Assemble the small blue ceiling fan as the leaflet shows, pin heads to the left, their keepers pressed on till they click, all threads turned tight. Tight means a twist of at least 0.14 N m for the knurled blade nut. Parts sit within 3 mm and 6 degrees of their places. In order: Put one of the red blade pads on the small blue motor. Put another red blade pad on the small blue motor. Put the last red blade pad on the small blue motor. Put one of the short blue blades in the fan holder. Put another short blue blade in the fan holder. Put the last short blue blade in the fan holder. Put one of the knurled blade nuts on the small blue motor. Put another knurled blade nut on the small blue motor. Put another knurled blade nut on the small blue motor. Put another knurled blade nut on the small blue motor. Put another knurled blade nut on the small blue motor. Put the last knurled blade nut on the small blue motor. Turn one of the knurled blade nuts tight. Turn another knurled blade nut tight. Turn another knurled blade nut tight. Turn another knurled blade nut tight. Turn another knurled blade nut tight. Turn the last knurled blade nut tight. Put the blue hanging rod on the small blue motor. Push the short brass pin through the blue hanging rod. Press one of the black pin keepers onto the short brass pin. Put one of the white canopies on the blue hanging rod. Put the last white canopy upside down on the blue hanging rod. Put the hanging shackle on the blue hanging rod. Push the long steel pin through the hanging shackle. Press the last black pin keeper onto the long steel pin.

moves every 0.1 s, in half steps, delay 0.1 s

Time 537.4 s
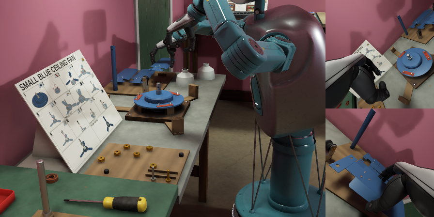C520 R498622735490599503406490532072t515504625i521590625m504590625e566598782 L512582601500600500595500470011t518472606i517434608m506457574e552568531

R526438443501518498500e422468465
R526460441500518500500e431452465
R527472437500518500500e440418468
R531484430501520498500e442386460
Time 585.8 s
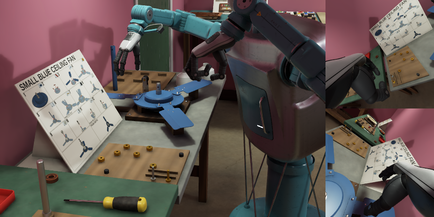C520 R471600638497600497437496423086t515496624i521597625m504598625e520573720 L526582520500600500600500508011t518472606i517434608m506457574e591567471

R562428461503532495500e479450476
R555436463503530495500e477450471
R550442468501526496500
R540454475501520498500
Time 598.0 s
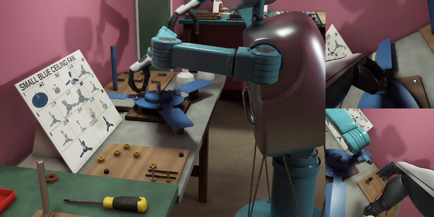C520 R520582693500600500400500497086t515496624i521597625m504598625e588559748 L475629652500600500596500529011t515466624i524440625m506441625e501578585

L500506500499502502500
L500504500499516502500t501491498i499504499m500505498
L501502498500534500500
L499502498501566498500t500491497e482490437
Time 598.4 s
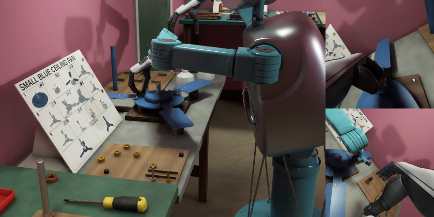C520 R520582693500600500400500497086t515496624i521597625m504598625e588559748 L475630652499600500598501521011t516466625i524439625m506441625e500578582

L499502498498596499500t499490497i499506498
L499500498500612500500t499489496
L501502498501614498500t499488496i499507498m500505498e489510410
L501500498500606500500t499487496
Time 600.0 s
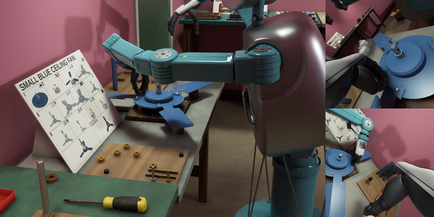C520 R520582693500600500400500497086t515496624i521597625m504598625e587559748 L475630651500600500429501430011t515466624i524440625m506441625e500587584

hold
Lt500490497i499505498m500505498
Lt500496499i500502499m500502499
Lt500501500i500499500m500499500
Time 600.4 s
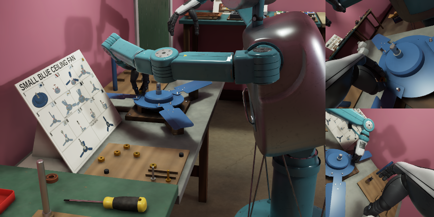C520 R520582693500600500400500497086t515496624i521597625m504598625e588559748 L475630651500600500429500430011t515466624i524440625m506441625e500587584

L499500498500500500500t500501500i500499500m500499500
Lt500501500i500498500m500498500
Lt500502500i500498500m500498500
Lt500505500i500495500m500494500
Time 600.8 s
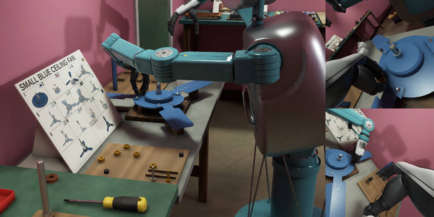C520 R520582693500600500400500497086t515496624i521597625m504598625e588559748 L475630651500600500429501430015t515468624i524438625m506438625e500587584

Lt500506500i500494500m500492500
hold
Lm500498500
L500498500
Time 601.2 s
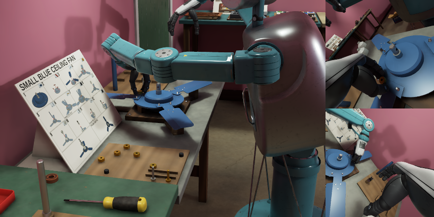C520 R520582693500600500400500497086t515496624i521597625m504598625e588559748 L474630651500600500429500430028t515474624i524432625m506431625e500587584

L499482496500498500500
L499466489500492500500
L496466462500476500500
L493478432500460500500e473500375
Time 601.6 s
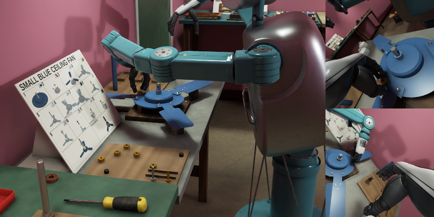C520 R520582693500600500400500497086t515496624i521597625m504598625e588559748 L474626649500600500432500426028t515474624i524432625m506431625e498586577

L493486409500448500500
L494488399501440498500
L493490393501436498500
L492496388501436498500
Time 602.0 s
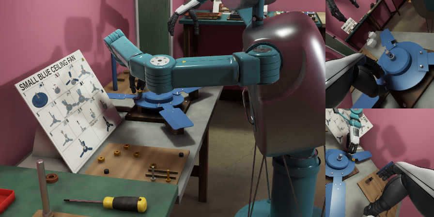C520 R520582693500600500400500497086t515496624i521597625m504598625e588559748 L473623630499600500467500406028t515474624i524432625m506431625e498587544

L492498390501436498500e541492368
L492500390501434498500e551486379
L492498390500434500500
L492500390500436500500
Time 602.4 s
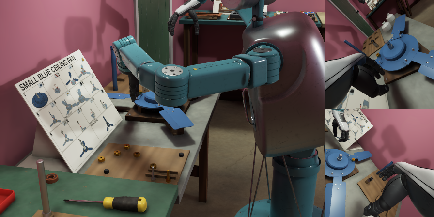C520 R520582693500600500400500497086t515496624i521597625m504598625e587560748 L471622606500600500515500401028t515474624i524432625m506431625e509585518

L492502390501436498500
L492508390501434498500
L491518392501434498500
L491532394498436499500
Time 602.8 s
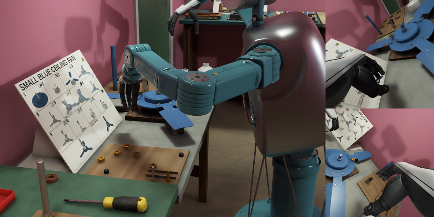C520 R520582693500600500400500497086t515496624i521597625m504598625e587560748 L470623582500600501559501419028t515474624i524432625m506431625e524584501

L491540400498440499500
L493546409500446500500
L496544431500460500500
L498540460498476499500
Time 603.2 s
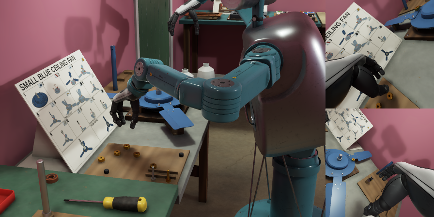C520 R520582693500600500400500497086t515496624i521597625m504598625e587560748 L468632562500600500587501451028t515474624i524432625m506431625e536585493

L498528483498488499500
hold
L501502498500500500500
L500500500
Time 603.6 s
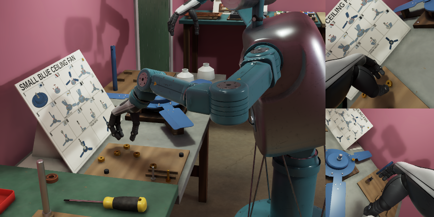C520 R520582693500600500400500497086t515496624i521597625m504598625e587559748 L468637558500600500591500458028t515474624i524432625m506431625e537586492

hold
L500508500
L500526500
L500536500
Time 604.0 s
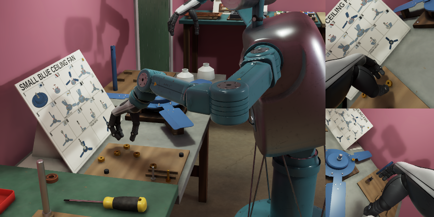C520 R520582693500600500400500497086t515496624i521597625m504598625e587559748 L468638558500600500591500458028t515474624i524432625m506431625e537586492

L500534500
L500524500
hold
hold
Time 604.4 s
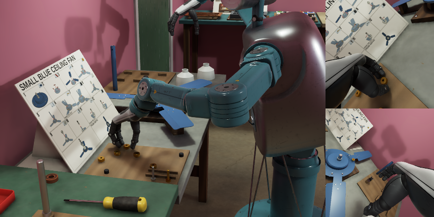C520 R520582693500600500400500497086t515496624i521597625m504598625e587559748 L468644558500600500591500458028t515474624i524432625m506431625e537587492

hold
Lt501495500i500505500m500505500
hold
Lt500495500i500505500m500505500
Lt500496500i500505500m500505500
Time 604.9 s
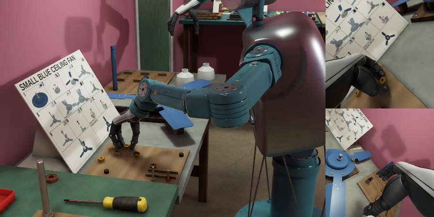C520 R520582693500600500400500497086t515496624i521597625m504598625e587559748 L468644558500600500591500458018t515470624i524437625m506436625e537587492

Lt500496500i500505500m500505500
Lt500496500i500505500m500505500
Lt500498499i499501499m500501499
Lt501493498i499503499m500502498
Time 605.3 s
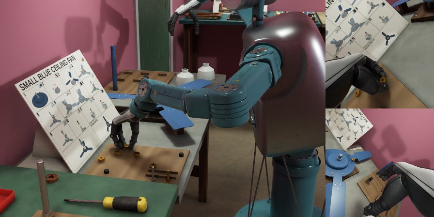C520 R520582693500600500400500497086t515496624i521597625m504598625e587559748 L468644558500600500591500458013t515468625i524440626m506440626e537587492

Lt501488496i498505498m500504497
Lt501487496i499506498m500505498
Li499507498m500506498
L500496500
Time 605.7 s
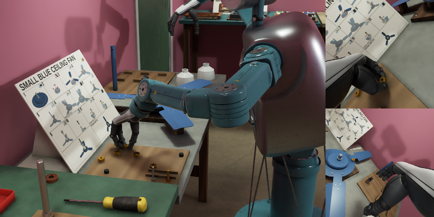C520 R520582693500600500400500497086t515496624i521597625m504598625e587559748 L468644558500600500591500458011t515466624i524440625m506440625e537587492

L500492500
L500486500
L500482500
L500480500
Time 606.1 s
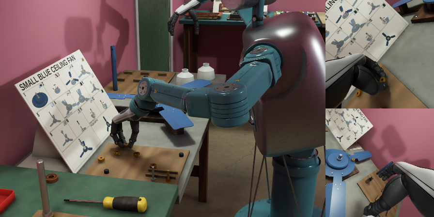C520 R520582693500600500400500497086t515496624i521597625m504598625e587559748 L468642558500600500591500458011t515466624i524440625m506440625e537587492

L499480502
L500484500
L500488500
hold
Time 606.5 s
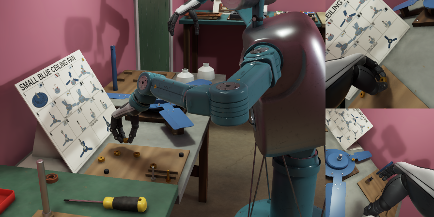C520 R520582693500600500400500497086t515496624i521597625m504598625e587559748 L468638558500600500591500458011t515466624i524440625m506440625e537586492

hold
hold
L504482509
L508462523e491488504
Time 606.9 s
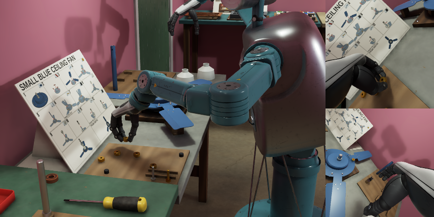C520 R520582693500600500400500497086t515496624i521597625m504598625e587560748 L468638558500600500591500458011t515466624i524440625m506440625e537586492

L513442537e481484509
L516428548
L519418553
L522414558501502498500
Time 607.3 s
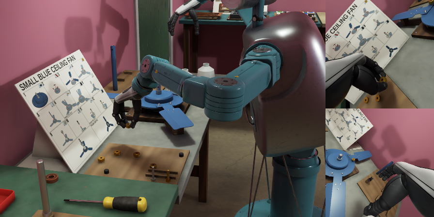C520 R520582693500600500400500497086t515496624i521597625m504598625e587559748 L471624567500600500591500458011t515466624i524440625m506440625e531583496

L524418564
L527426571t503488497m500505498
L530442582500502500500e442468553
L532458591
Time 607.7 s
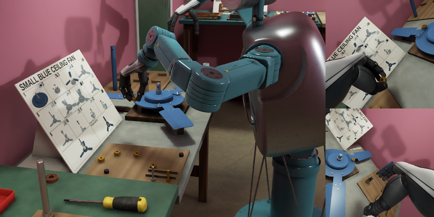C520 R520582693500600500400500497086t515496624i521597625m504598625e587559748 L476607581500600500590500457011t515466624i524440625m506440625e520577505

L534478596
L535492600500502500500
L537498601
L537500601e453478593
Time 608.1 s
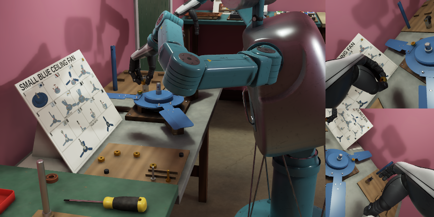C520 R520582693500600500400500497086t515496624i521597625m504598625e587559748 L483603602500600500590500456011t516466624i524440625m506440625e507573522

L537500601502502501500e462476597
L537502601e468478603
L537506601
L536514599500502500500
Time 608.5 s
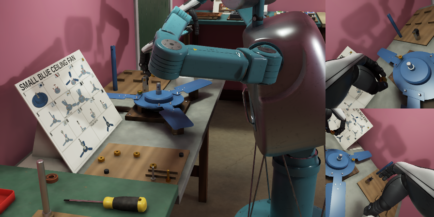C520 R520582693500600500400500497086t515496624i521597625m504598625e587559748 L491604624500600500589500455011t516466624i524440625m506440625e499568544

L534526596
L534542592
L531556585500502500500
L529564578e504524580
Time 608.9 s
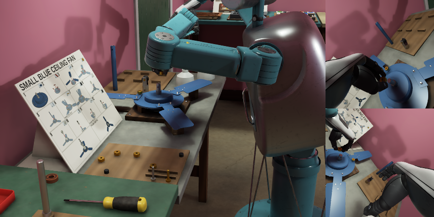C520 R520582693500600500400500497086t515496624i521597625m504598625e587559748 L498610644500600500589500454011t516466624i524440625m506440625e497571566

L527562571502502501500e508524570
L523556560
L515548537
L506538518
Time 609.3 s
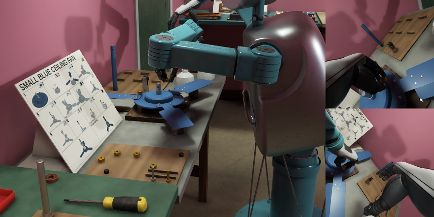C520 R520582693500600500400500497086t515496624i521597625m504598625e588559748 L504623658500600500588500453011t516466624i524440625m506440625e499576579

L501522504
hold
hold
hold
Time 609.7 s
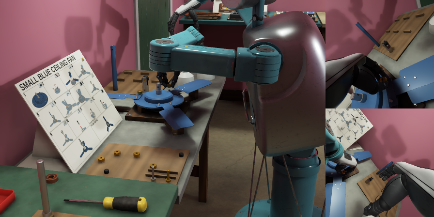C520 R520582693500600500400500497086t515496624i521597625m504598625e588559748 L504627660500600500588500453011t516466624i524440625m506440625e499578579

L500506500
L500512500
L500512500
L500510500t501488496i498507497
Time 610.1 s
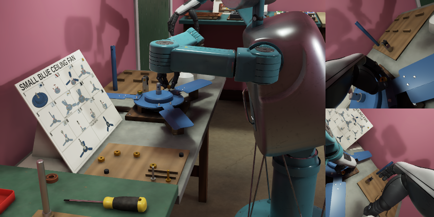C520 R520582693500600500400500497086t515496624i521597625m504598625e588559748 L504629660500600500588500453011t516466624i524440625m506440625e499579579

L500508500
L500506500500504500500
L500504500500516500500
L500502500500534500500
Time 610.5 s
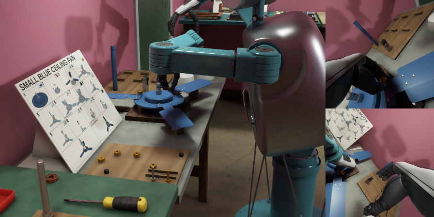C520 R520582693500600500400500497086t515496624i521597625m504598625e588559748 L504630660500600500586500449011t515466624i524440625m506440625e499580578

L501500498500568500500e488500445
L498500499499596498500
L498500499500602500500e491500440
L498500499502596501500
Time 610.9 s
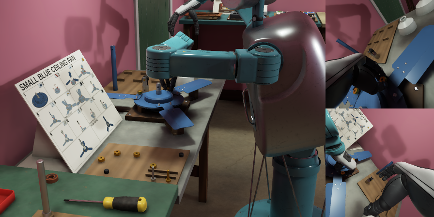C520 R520582693500600500400500497086t515496624i521597625m504598625e588559748 L504631659500600499541499409011t515466624i524440625m506440625e496580566

L498500499501590498500
L498500499501588498500
L498500499500588500500e502524517
L499500502500590500500e504520538
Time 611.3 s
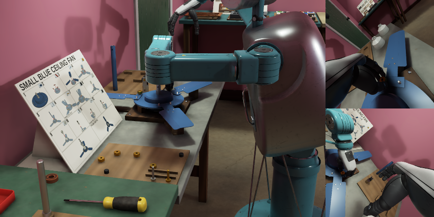C520 R520582693500600500400500497086t515496624i521597625m504598625e587559748 L503631659500600500477500403011t515466624i524439625m506440625e496584565

L499500502500594500500
L499500502502600501500
L499500502501608502500e526504598
L499500502499612502500e539476618
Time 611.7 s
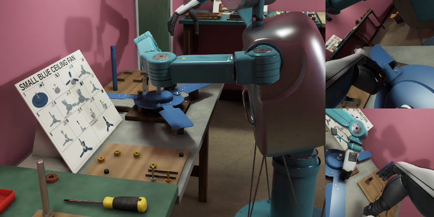C520 R520582693500600500400500497086t515496624i521597625m504598625e587559748 L503631660500600500418500443011t516466624i524439625m506440625e499588581

L499500502499614502500
L501500502499588502500
L502500501499544502500
Lt499489496m500504499
